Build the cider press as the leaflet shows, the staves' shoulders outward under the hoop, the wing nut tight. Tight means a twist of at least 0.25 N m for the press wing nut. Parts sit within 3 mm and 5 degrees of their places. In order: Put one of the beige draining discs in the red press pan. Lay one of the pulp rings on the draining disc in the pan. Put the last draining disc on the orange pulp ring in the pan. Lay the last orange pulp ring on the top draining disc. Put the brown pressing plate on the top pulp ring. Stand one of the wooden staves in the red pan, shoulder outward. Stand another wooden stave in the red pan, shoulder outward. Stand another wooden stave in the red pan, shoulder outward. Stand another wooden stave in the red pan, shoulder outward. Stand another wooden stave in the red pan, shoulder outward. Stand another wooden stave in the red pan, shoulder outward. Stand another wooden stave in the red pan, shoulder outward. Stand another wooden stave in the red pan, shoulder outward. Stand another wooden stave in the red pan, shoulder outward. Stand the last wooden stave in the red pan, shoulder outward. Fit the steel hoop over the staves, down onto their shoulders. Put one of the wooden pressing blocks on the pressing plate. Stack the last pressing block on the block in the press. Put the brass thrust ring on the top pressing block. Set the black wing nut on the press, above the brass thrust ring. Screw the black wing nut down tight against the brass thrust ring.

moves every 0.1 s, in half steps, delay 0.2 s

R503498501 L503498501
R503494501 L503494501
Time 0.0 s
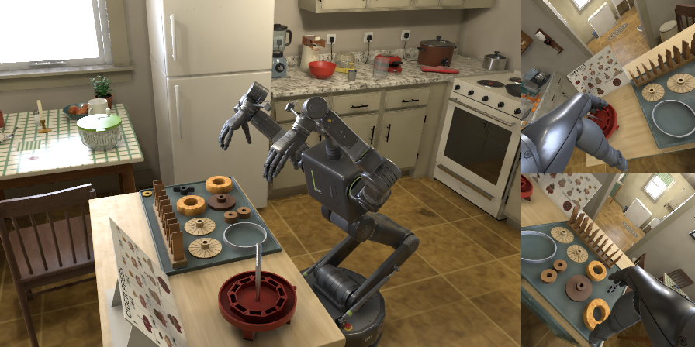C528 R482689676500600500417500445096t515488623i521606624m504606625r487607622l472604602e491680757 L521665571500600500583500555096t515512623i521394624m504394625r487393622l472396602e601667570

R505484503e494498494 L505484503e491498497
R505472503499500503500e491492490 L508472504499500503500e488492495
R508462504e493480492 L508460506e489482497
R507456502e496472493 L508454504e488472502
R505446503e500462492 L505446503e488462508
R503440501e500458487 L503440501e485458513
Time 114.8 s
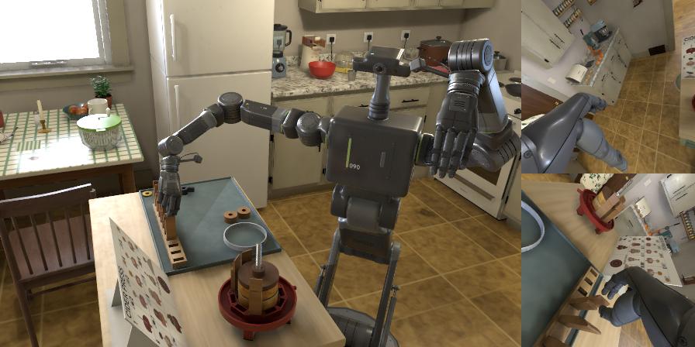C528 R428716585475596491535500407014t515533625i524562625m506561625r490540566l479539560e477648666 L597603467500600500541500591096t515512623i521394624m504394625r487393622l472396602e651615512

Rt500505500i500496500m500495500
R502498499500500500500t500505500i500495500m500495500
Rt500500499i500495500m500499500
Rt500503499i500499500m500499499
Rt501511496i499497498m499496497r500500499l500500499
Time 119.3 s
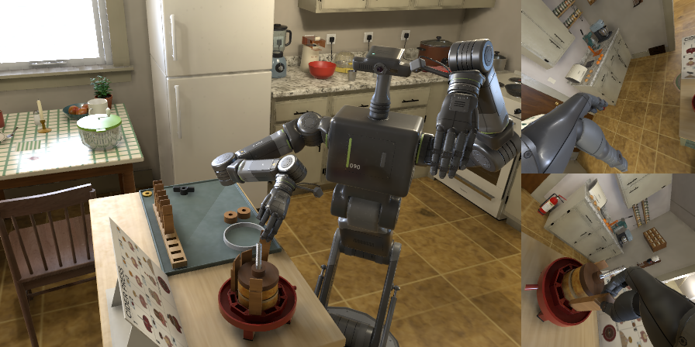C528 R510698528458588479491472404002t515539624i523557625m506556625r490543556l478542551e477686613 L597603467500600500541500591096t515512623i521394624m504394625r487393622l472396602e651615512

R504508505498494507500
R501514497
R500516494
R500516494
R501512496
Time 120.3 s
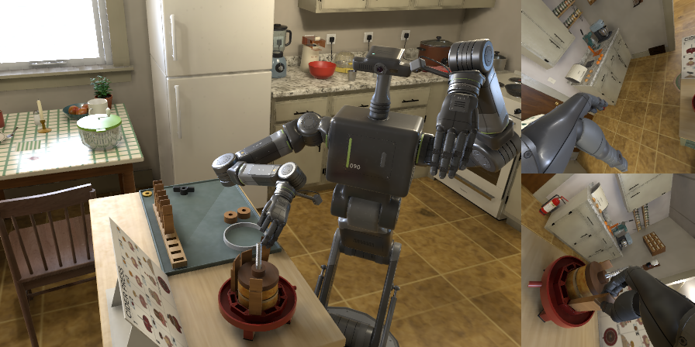C528 R510703528455586476495470405002t515539624i523557625m506556625r490543556l478542551e477688616 L597603467500600500541500591096t515512623i521394624m504394625r487393622l472396602e651615512

R512500511
R511498507502500499500
R501498496511500495500
R490496480521498487500
R480496470528498483500
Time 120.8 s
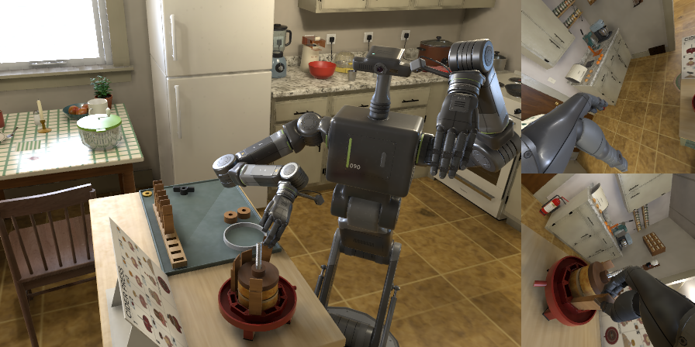C528 R511704528457588479495474404002t515539624i523557625m506556625r490543556l478542551e478689615 L597603467500600500541500591096t515512623i521394624m504394625r487393622l472396602e651615512

R477498467528498481500
R480500470524498484500
R484504476521498485500e499484475
R488508483514498491500
R493512490507500496500
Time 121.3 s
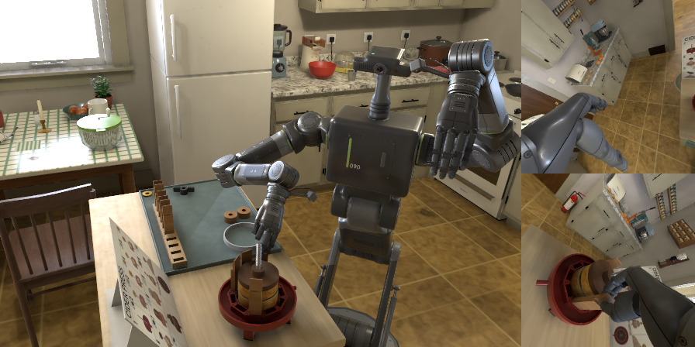C528 R507705522470595498494496400002t515539624i523557625m506556625r490543556l478542551e478685608 L597603467500600500541500591096t515512623i521394624m504394625r487393622l472396602e651615512

R497512497
R497512499
hold
R501502502500500500500
hold
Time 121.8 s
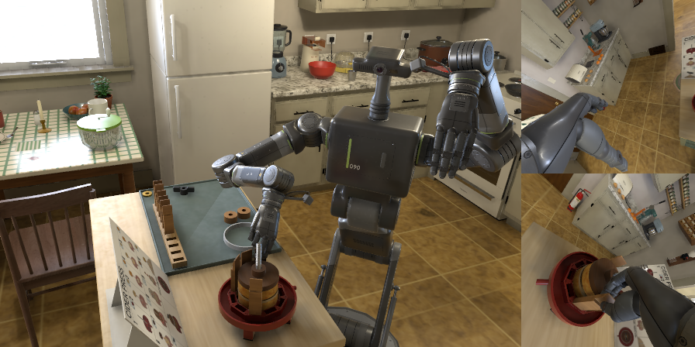C528 R506707520471596499494497400002t514539624i523557625m506556625r490543556l478542551e478685607 L597603467500600500541500591096t515512623i521394624m504394625r487393622l472396602e651615512

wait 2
R503502501t501510497i499495498m500494497
Rt500499500i500499500m500499500
Ri500501500m500501500
Rt500499500i500502500m500502500
Rt500499500i500503500m500503500
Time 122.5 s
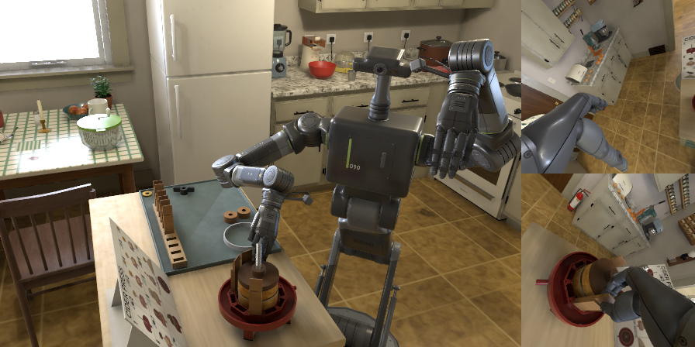C528 R506707520471596499494497400005t514536624i523557625m506557626r490543556l478542551e478685607 L597603467500600500541500591096t515512623i521394624m504394625r487393622l472396602e651615512

Rt500498500i500503500m500503500
R501498502t501492500i500508500m500507500r500500503l500499503
R501494502i500510501r500499504
R501468502i500510501r500497505l501498506
R501436502r500498505l500499503
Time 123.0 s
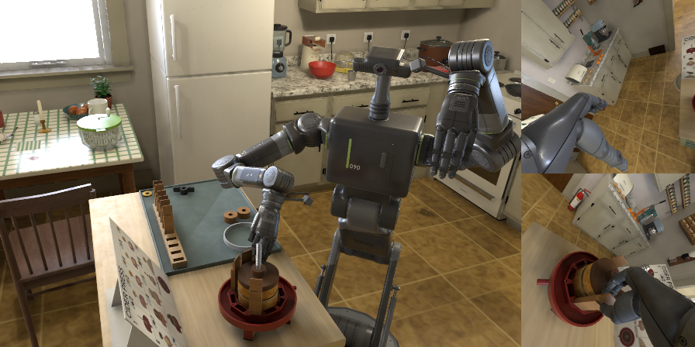C528 R506708520471596499494498400015t514532624i523562625m506562625r490543557l478541552e478685607 L597603467500600500541500591096t515512623i521394624m504394625r487393622l472396602e651615512

R503404501i500499500r500500504l500500503
R497390505i500496500r500501503l500500502
R481392520500498500500r500500502
R459410538500494500500r500500502
R437444559502490499500l500500501
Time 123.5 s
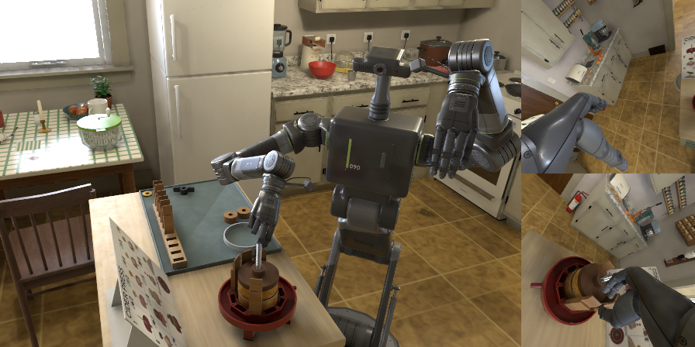C528 R505690521471596499494497400023t515528624i523567626m507565625r490541564l478540558e477676602 L597603467500600500541500591096t515512623i521394624m504394625r487393622l472396602e651615512

R420474573502488499500r500499501
R412500582502488499500r500499501
R410510582500488500500l501499501
R415520578499488498500e488460652
R415528578501488497500e500442651
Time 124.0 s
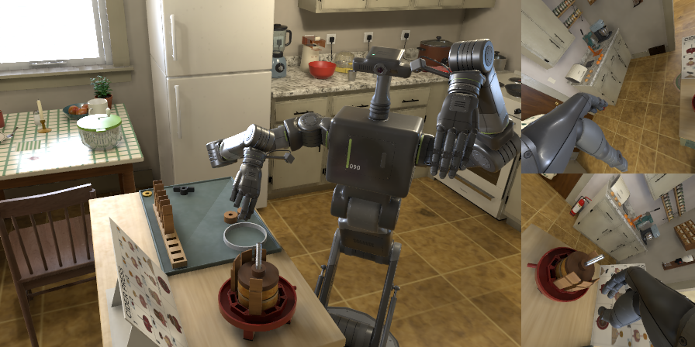C528 R486681538472596497504498400022t515528624i523566626m507565625r490540566l478540559e470670627 L597603467500600500541500591096t515512623i521394624m504394625r487393622l472396602e651615512

R419534575502488499500
R419536575502488499500
R421538575502488499500
R421536575500488500500
R421536575500488500500
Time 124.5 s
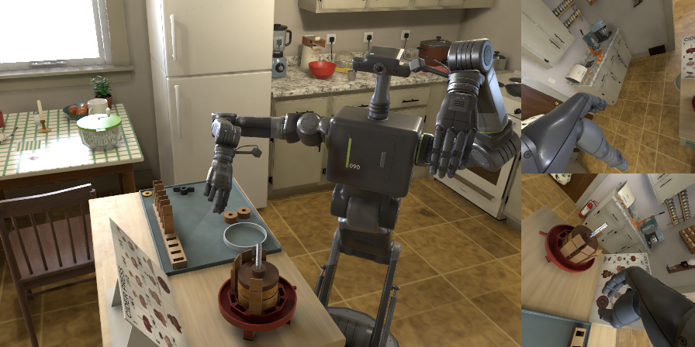C528 R466690557473596495514499401022t515528624i523566626m507565625r490540566l479539560e474652660 L597603467500600500541500591096t515512623i521394624m504394625r487393622l472396602e651615512

R418536573500488500500
R418538573500488500500
R418540573500488500500
R420538573502486499500
R420538573502486499500
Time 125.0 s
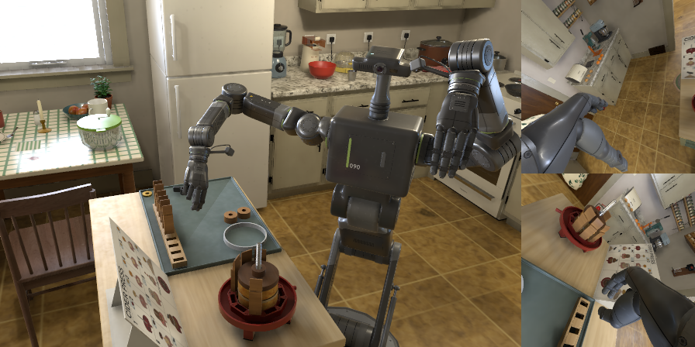C528 R448698573474596493523499403022t515528624i523566626m507565625r490540566l479539560e481638671 L597603467500600500541500591096t515512623i521394624m504394625r487393622l472396602e651615512

R420538573503486501500
R424538572503488501500
R435532562503490501500
R452522546500492500500
R474510525
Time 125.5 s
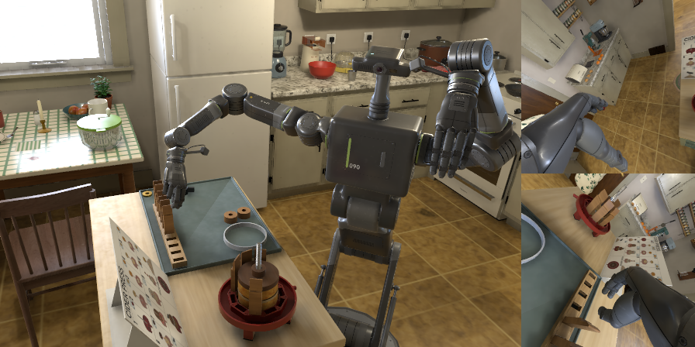C528 R429708592475597492533500405022t515528624i523566626m507565625r490540566l479539560e480642671 L597603467500600500541500591096t515512623i521394624m504394625r487393622l472396602e651615512

hold
R503498501
hold
R502498499
R502508499501498502500t500505500i500494500m500495500
